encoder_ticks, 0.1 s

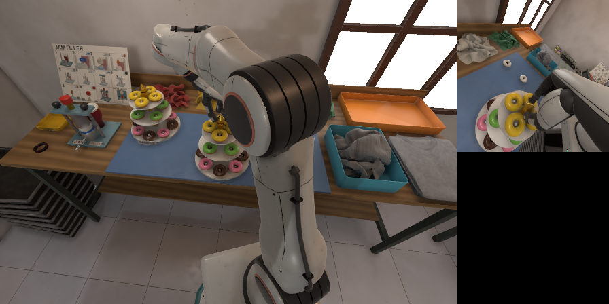R joints -17 17 89 -68 113 83, 580 29 242, -2 2 -100, -17 -99 -2, 13, tips 22 41 177, 22 86 178, 9 65 89, -14 61 79, -31 60 72. Torso joints 463. Base. Camera 17 139 726, 63 -15 -76, -23 -97 0
1859,2243,3056,1272,3333,2988,13,22,41,177,22,86,178,9,65,89,-14,61,79,-31,60,72,463,0,0,2048

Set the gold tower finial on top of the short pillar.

1859,2243,3057,1273,3332,2988,0,23,50,175,24,76,175,9,65,88,-14,61,79,-30,59,72,463,0,0,2048
